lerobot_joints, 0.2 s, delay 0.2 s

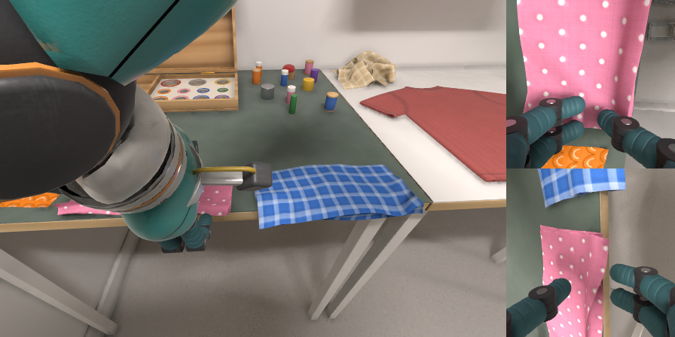R joints 107 13 -109 111 52 -76 -46, 373 58 50, 52 -1 -85, -85 -1 -52, 33, tips 0 -25 146, 12 24 146, -12 24 146. L joints 81 65 -89 107 81 -66 62, 433 238 33, 0 1 -100, -100 -1 0, 10, tips 0 14 145, 12 -13 147, -12 -13 147. Torso joints 467. Base. Head -3 42. Camera 191 -4 263, 74 -4 -67, -5 -100 0
{"right_j1.pos": 107.0, "right_j2.pos": 12.7, "right_j3.pos": -108.7, "right_j4.pos": 111.0, "right_j5.pos": 52.0, "right_j6.pos": -76.2, "right_j7.pos": -46.3, "right_grip.pos": 26, "right_thumb_x.pos": 0.0, "right_thumb_y.pos": -25.3, "right_thumb_z.pos": 145.6, "right_index_x.pos": 11.5, "right_index_y.pos": 24.2, "right_index_z.pos": 146.3, "right_middle_x.pos": -11.5, "right_middle_y.pos": 24.5, "right_middle_z.pos": 146.2, "left_j1.pos": 81.5, "left_j2.pos": 65.0, "left_j3.pos": -89.4, "left_j4.pos": 106.7, "left_j5.pos": 80.5, "left_j6.pos": -65.9, "left_j7.pos": 62.3, "left_grip.pos": 8, "left_thumb_x.pos": 0.0, "left_thumb_y.pos": 14.3, "left_thumb_z.pos": 145.1, "left_index_x.pos": 11.5, "left_index_y.pos": -12.8, "left_index_z.pos": 146.5, "left_middle_x.pos": -11.5, "left_middle_y.pos": -12.9, "left_middle_z.pos": 146.6, "t1.pos": 467.3, "forward.pos": 0.0, "left.pos": 0.0, "turn_left.pos": 0.0, "pan.pos": -3.0, "tilt.pos": 42.0}

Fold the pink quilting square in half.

{"right_j1.pos": 107.3, "right_j2.pos": 15.7, "right_j3.pos": -106.3, "right_j4.pos": 109.4, "right_j5.pos": 57.7, "right_j6.pos": -72.1, "right_j7.pos": -52.5, "right_grip.pos": 26, "right_thumb_x.pos": 0.0, "right_thumb_y.pos": -25.6, "right_thumb_z.pos": 146.0, "right_index_x.pos": 11.5, "right_index_y.pos": 23.9, "right_index_z.pos": 146.2, "right_middle_x.pos": -11.5, "right_middle_y.pos": 24.8, "right_middle_z.pos": 146.3, "left_j1.pos": 81.6, "left_j2.pos": 64.2, "left_j3.pos": -89.2, "left_j4.pos": 105.9, "left_j5.pos": 80.7, "left_j6.pos": -66.2, "left_j7.pos": 62.2, "left_grip.pos": 8, "left_thumb_x.pos": 0.0, "left_thumb_y.pos": 14.3, "left_thumb_z.pos": 145.1, "left_index_x.pos": 11.5, "left_index_y.pos": -13.2, "left_index_z.pos": 146.9, "left_middle_x.pos": -11.5, "left_middle_y.pos": -12.8, "left_middle_z.pos": 146.6, "t1.pos": 467.3, "forward.pos": 0.1, "left.pos": 0.0, "turn_left.pos": 0.0, "pan.pos": -3.0, "tilt.pos": 42.0}
